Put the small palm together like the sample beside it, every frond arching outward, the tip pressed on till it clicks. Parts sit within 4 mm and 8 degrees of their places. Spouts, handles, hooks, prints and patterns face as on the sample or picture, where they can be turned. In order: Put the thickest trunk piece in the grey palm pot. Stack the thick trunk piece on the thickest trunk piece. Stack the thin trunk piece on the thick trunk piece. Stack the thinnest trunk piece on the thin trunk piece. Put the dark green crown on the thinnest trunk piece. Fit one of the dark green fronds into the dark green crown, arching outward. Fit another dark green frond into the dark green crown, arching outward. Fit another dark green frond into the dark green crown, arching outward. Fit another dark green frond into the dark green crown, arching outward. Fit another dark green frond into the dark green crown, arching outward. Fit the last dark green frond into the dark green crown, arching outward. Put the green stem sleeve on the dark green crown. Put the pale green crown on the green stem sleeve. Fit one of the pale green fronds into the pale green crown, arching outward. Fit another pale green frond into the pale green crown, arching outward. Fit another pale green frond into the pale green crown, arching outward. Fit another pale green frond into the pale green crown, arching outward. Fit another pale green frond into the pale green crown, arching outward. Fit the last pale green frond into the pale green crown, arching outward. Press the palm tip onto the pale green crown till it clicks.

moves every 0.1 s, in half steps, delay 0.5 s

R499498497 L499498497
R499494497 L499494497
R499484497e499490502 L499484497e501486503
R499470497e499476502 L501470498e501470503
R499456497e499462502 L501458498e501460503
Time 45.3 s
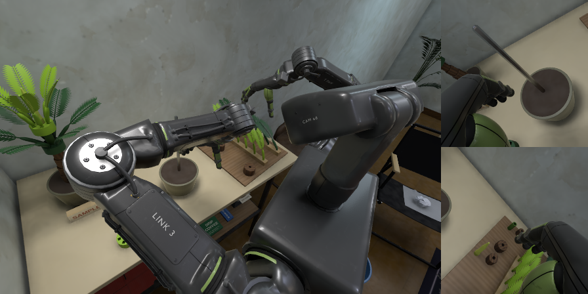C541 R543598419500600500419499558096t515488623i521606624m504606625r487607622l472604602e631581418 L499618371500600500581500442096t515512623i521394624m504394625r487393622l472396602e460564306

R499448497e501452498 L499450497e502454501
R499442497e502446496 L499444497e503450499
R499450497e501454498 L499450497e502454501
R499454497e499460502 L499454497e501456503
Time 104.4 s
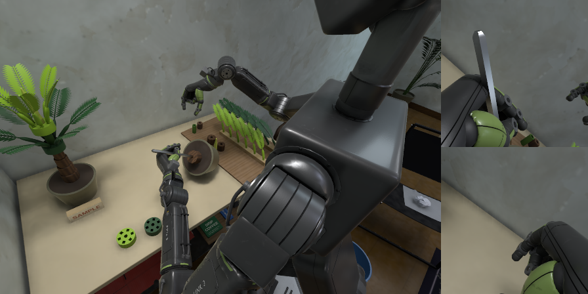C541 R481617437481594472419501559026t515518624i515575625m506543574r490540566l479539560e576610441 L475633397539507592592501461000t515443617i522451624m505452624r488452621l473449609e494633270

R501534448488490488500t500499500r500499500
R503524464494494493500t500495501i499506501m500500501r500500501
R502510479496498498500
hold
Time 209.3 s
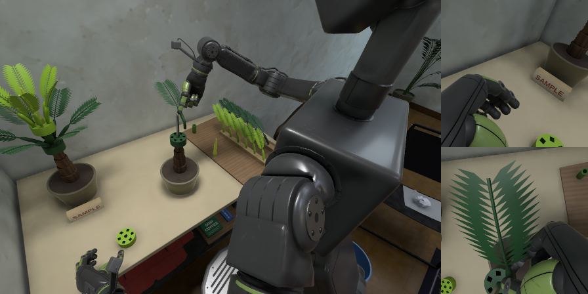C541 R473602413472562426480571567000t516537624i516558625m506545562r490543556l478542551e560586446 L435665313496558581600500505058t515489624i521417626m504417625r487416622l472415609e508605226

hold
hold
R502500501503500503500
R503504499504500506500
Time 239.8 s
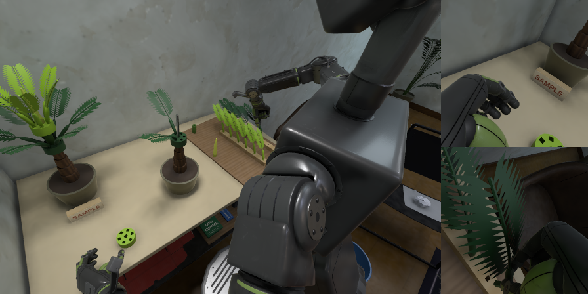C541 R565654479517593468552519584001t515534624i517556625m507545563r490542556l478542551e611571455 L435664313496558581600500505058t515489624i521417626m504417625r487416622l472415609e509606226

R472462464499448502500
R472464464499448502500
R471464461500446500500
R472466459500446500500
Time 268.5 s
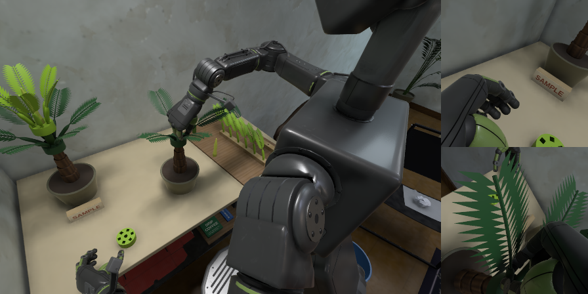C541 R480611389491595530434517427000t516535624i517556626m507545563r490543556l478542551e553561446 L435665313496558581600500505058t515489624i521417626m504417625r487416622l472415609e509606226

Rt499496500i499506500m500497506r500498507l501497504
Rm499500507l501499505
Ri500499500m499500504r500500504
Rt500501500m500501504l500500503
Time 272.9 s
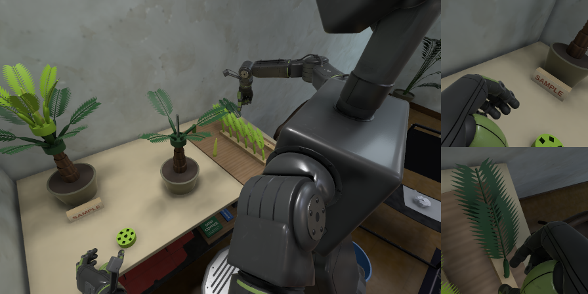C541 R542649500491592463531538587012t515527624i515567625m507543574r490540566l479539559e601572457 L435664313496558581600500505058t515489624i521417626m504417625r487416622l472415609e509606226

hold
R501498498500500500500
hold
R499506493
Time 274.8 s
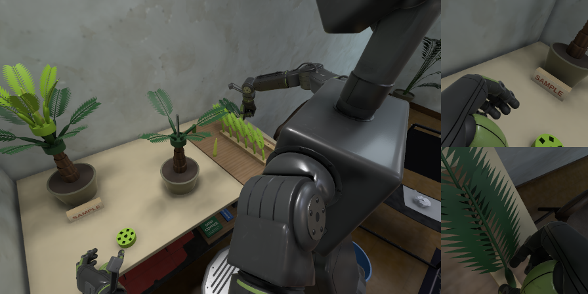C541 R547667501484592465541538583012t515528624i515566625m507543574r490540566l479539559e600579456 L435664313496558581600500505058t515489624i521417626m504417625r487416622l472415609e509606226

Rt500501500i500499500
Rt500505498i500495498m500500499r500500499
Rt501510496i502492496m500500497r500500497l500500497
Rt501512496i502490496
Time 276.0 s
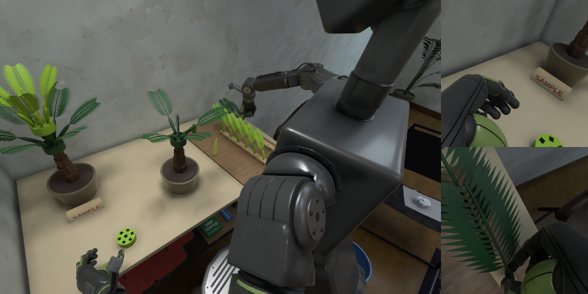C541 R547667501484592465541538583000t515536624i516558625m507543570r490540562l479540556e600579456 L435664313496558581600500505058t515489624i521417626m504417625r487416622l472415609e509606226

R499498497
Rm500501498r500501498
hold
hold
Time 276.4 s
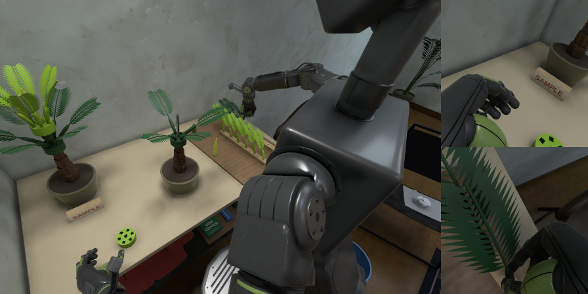C541 R547667501484592465541538583000t515536624i516558625m507544566r490540559l479540553e600579456 L435664313496558581600500505058t515489624i521417626m504417625r487416622l472415609e509606226

R500490500
R500476500
R501466498
R502462496
R500454496
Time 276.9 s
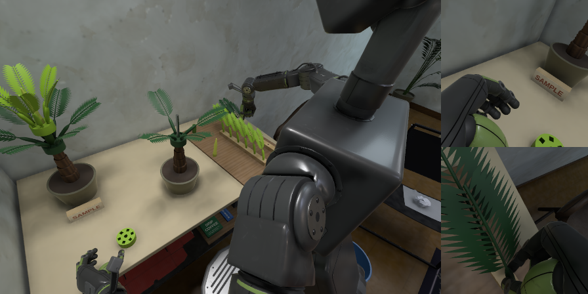C541 R547667501485592465541538583000t515536624i516558625m507544563r490542557l478541551e600579456 L435664313496558581600500505058t515489624i521417626m504417625r487416622l472415609e509606226

R496440494500498500500
R489424484500494500500
R479408473500488500500e520464500
R469402460500484500500e510462502
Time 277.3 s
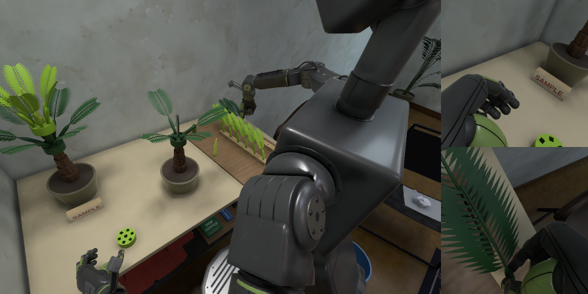C541 R547663501484592465541538583000t515536624i516558625m507544563r490542556l478541551e602577456 L435664313496558581600500505058t515489624i521417626m504417625r487416622l472415609e509606226

R459406449500482500500
R450412444500480500500
R446416439500480500500
R439422434500480500500
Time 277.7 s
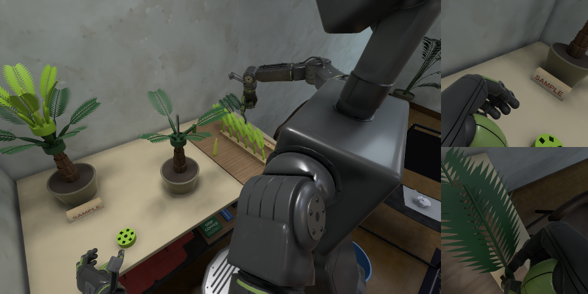C541 R545651500485592465539538584000t515536624i516558625m507544563r490542556l478541551e605573456 L435664313496558581600500505058t515489624i521417626m504417625r487416622l472415609e509606226

R435428433500478500500
R433434429498478499500e451472503
R431438429497478501500
R429442428499480502500
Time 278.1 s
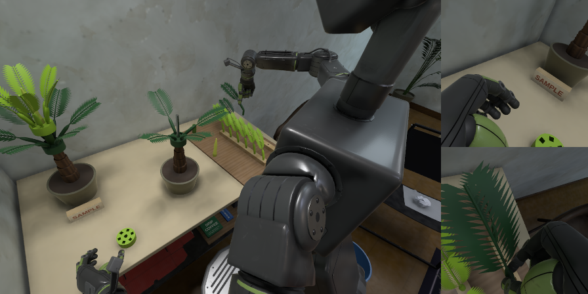C541 R537630490489593464527537589000t515536624i516558625m507544563r490542556l478541551e606566457 L435664313496558581600500505058t515489624i521417626m504417625r487416622l472415609e509606226

R428446425499480502500
R426450424500478500500
R424452424500478500500e423472486
R422456423499480502500e421472481
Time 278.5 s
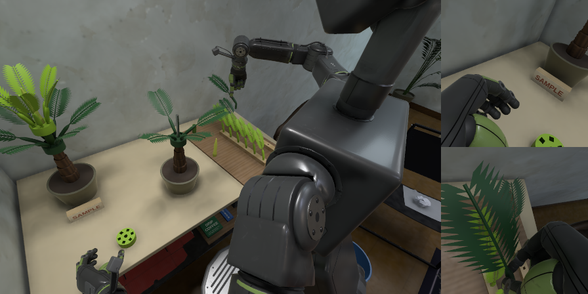C541 R523614475495593463513537592000t515536624i516558625m507544563r490542556l478541551e598561457 L435664313496558581600500505058t515489624i521417626m504417625r487416622l472415609e509606226

R425460422499480502500e419478476
R426464420499480502500e420476469
R423466421499480502500
R422470418499478502500
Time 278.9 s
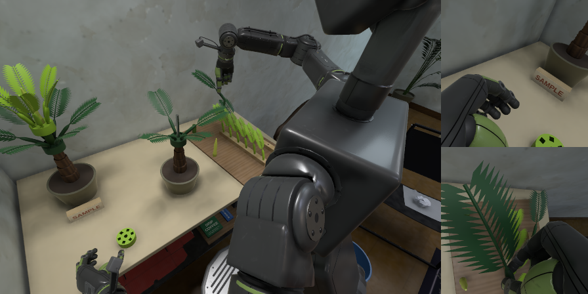C541 R507603459501593463498537593000t515536624i516558625m507544563r490542556l478541551e583556457 L435664313496558581600500505058t515489624i521417626m504417625r487416622l472415609e509606226

R423474416501478503500
R428482414501480503500
R430488411499480502500
R437502409499480502500e430496439
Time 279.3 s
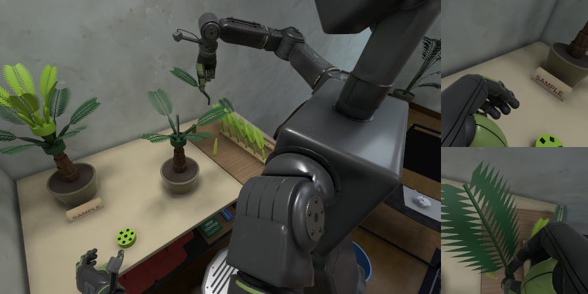C541 R489594441506593463483538591000t515536624i516558625m507544563r490542556l478541551e566550451 L435665313496558581600500505058t515489624i521417626m504417625r487416622l472415609e509606226

R445516406499482502500e438498438
R466532418499488502500
R489546439499492502500
R503546464499494502500
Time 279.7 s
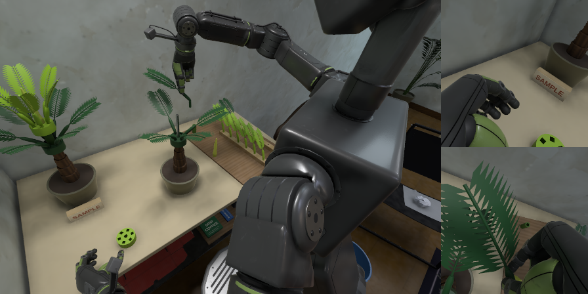C541 R472589423512593465468537587000t515536624i516558625m507544563r490542556l478541551e547547440 L435665313496558581600500505058t515489624i521417626m504417625r487416622l472415609e509606226

R508536482
R508522492
hold
hold
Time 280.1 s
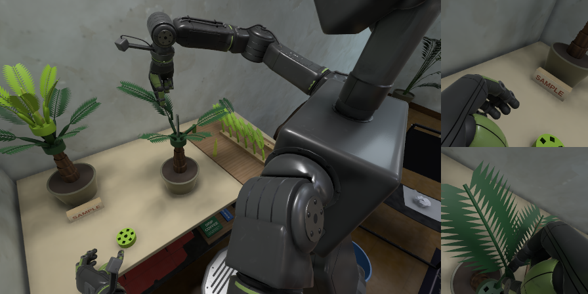C541 R460593403516593466457538582000t515536624i516558625m507544563r490542556l478541551e534547428 L435665313496558581600500505058t515489624i521417626m504417625r487416622l472415609e509606226

hold
hold
hold
R506496502
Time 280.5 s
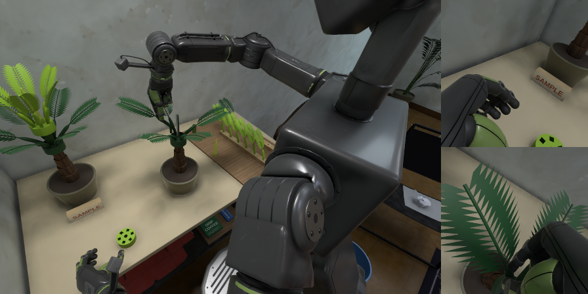C541 R460601397517593466455538581000t515536624i516558625m507544563r490542556l478541551e533552428 L435664313496558581600500505058t515489624i521417626m504417625r487416622l472415609e509606226

hold
hold
R504498502
R507500499502500501500t502512496i502487495r499501499l500501499
R508502497m500501499
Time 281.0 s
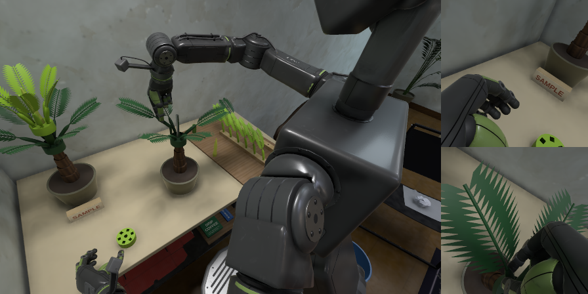C541 R460601397516593466455538581000t515536624i516558625m507544563r490542556l478541551e533552428 L435665313496558581600500505058t515489624i521417626m504417625r487416622l472415609e509606226

R508504497503498503500t502513496i502486495
R507508499
R504508500
R504504500
hold
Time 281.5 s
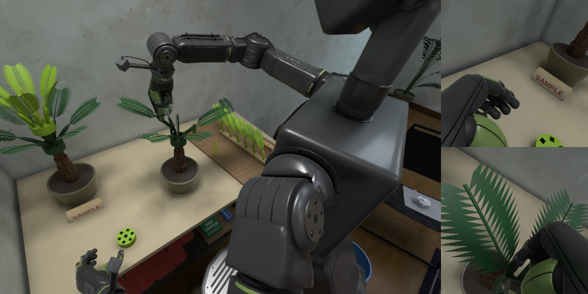C541 R461601397516593467455537581000t515536624i516558625m507544563r490542556l478541551e533552428 L435665313496558581600500505058t515489624i521417626m504417625r487416622l472415609e509606226

hold
R502498501
hold
hold
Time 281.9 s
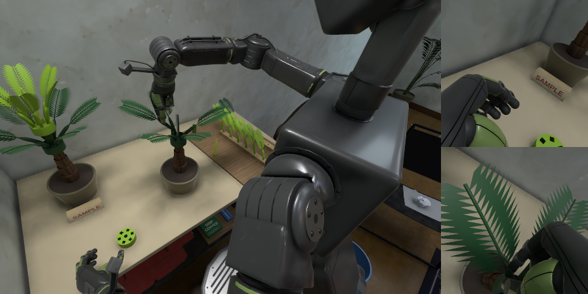C541 R461603397515593468454535581000t515536624i516558625m507545562r489543556l478542550e534553429 L435665313496558581600500505058t515489624i521417626m504417625r487416622l472415609e509606226

R502500501499498502500
R502504501499496502500
R504506502
R504508502
R504508500
R506506501
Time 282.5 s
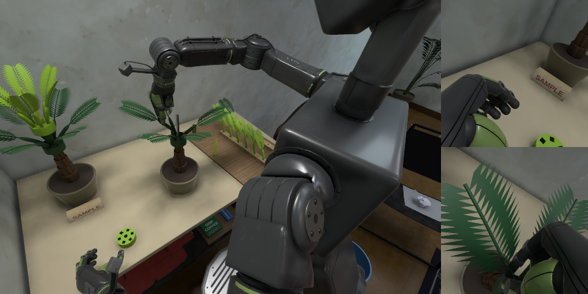C541 R461603397515593468453535581000t515536624i516558625m507545562r489543556l478542550e534553429 L435665313496558581600500505058t515489624i521417626m504417625r487416622l472415609e509606226

R508506501
R508508501
hold
hold
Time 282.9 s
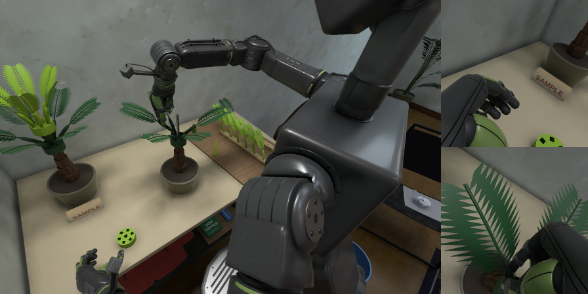C541 R461605397515593468452535580000t515536624i516558625m507545562r489543556l478542550e534554430 L435665313496558581600500505058t515489624i521417626m504417625r487416622l472415609e509606226

hold
R507508503498498499500t501521492i504480492m500499501r500500501l500500501
R509516504497498501500t502526488i505475488
R509518504
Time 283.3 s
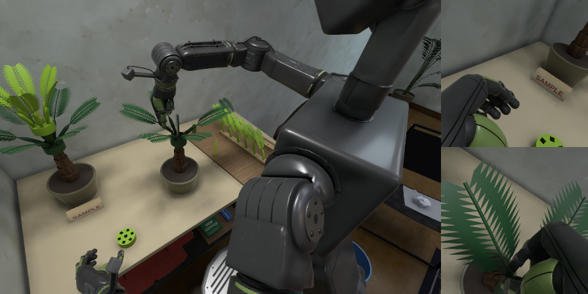C541 R462606397515593468452535580000t516536624i516558625m507545562r489543556l478542550e534555430 L435665313496558581600500505058t515489624i521417626m504417625r487416622l472415609e509606226

R507518503t501527488i500475487r500501500l501500500
R506520501t502526489
R506520501
R509514500
R511512500
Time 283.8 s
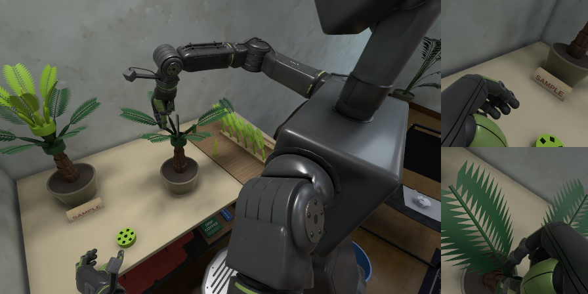C541 R462608397515593467451536579000t517537624i520557625m507545563r490543556l478542551e535556431 L435665313496558581600500505058t515489624i521417626m504417625r487416622l472415609e509606226

hold
hold
R506506501
R504502500
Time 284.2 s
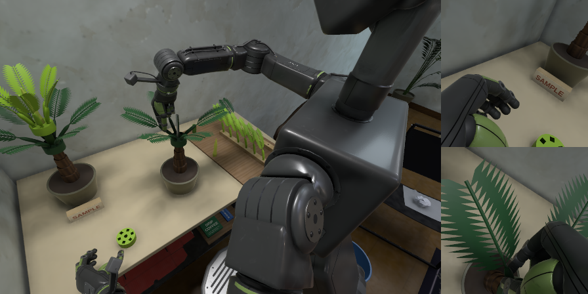C541 R462611397514593467451536579000t516536624i516557625m507544563r490543556l478542551e535558432 L435665313496558581600500505058t515489624i521417626m504417625r487416622l472415609e509606226

R504502500501498498500
hold
hold
R502498501500500500500
hold
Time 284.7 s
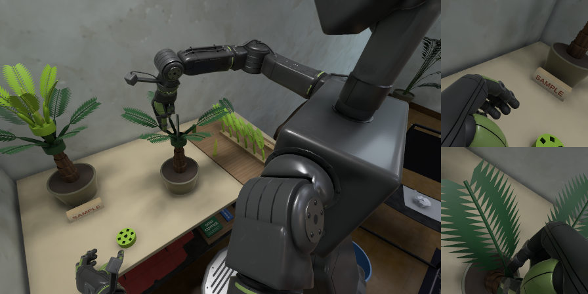C541 R462610397514593467451536579000t516536624i516557625m507544563r490543556l478542551e535558432 L435665313496558581600500505058t515489624i521417626m504417625r487416622l472415609e509606226

R504498500
hold
hold
hold
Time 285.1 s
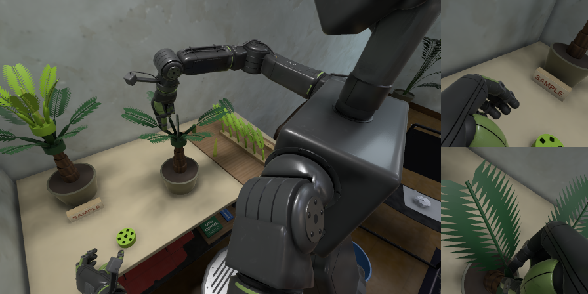C541 R462610397515593467450536579000t516536624i516557625m507544563r490543556l478542551e535558431 L435665313496558581600500505058t515489624i521417626m504417625r487416622l472415609e509606226

Rt501521492i503481492
R504502502t500507498i501493498
Rt500499500i500501500
R506502501501500498500t500497500i500503500
R506502501t500495500i500505500
Rt499492500i499508500m500500502r500498504l501498502
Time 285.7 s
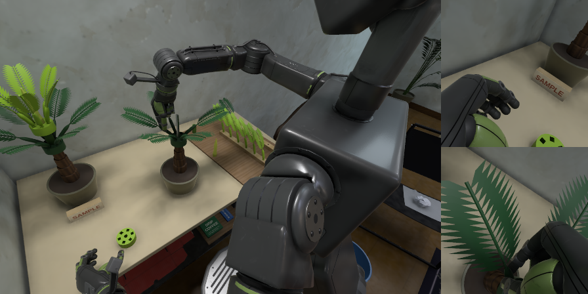C541 R462610397515593467450536579000t516536624i516557625m507544563r490543556l478542551e535558431 L435665313496558581600500505058t515489624i521417626m504417625r487416622l472415609e509606226

Rm499499507r500499504l500499503
Rt500496500i499504500m499500506r500499505l501498505
Rm500500503r500500502l500499503
Rt500501500m500500502r500500502
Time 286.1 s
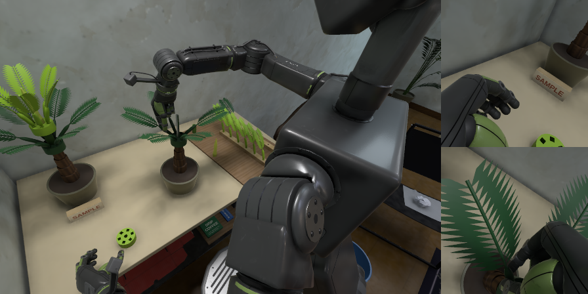C541 R462611397516593467451536579003t516533624i516559625m507544563r490543556l478542551e535558431 L435665313496558581600500505058t515489624i521417626m504417625r487416622l472415609e509606226

R502496501m500500502r500500502l500500502
R500484504
R498474510m500500502r500500502
R497468512m500500502r500500502l500500502
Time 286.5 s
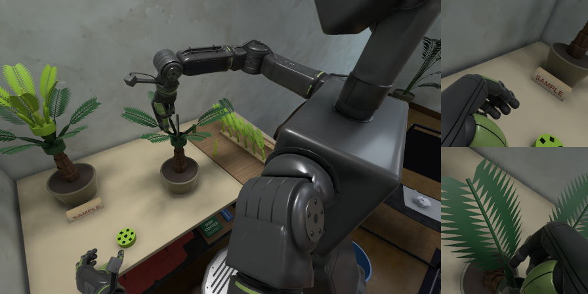C541 R462611397516593467451536579013t515527624i515567625m506544569r490542561l479540555e535558431 L435665313496558581600500505058t515489624i521417626m504417625r487416622l472415609e509606226

R499466513m500500502
R502458516m500500502r500499501
R507452525500502500500m500500502r500499501
R524450541500506500500l501499501
R542450560500510500500r500499501
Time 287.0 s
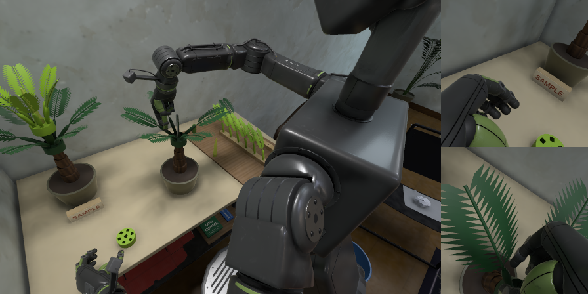C541 R461608398516593467451536579013t515527624i515567625m506544571r490542563l478540557e535557431 L435665313496558581600500505058t515489624i521417626m504417625r487416622l472415609e509606226

R558462577500516500500e556478546
R568480590500518500500
R568496595499520497500
R565508596499522497500
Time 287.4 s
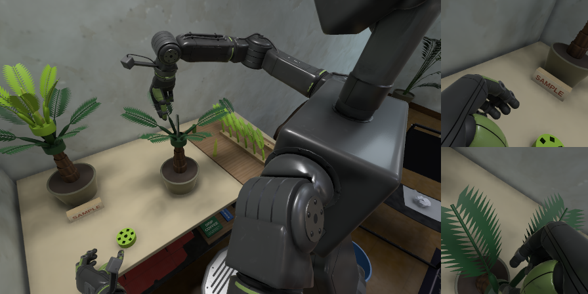C541 R461600402515593467451536579012t515527624i515567625m507543573r490541565l478540559e536553431 L435665313496558581600500505058t515489624i521417626m504417625r487416622l472415609e509606226

R563518595501522498500
R562524594501522498500e570512535
R562530594499522497500
R560532593501522498500
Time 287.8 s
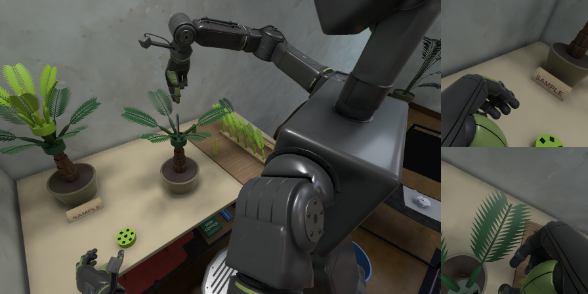C541 R470592415512593466458536584012t515527624i515567625m507543574r490540566l479539560e548549441 L435665313496558581600500505058t515489624i521417626m504417625r487416622l472415609e509606226

R558538593501522498500
R556544592500522500500
R555546589500522500500e551518513
R556550587501522498500
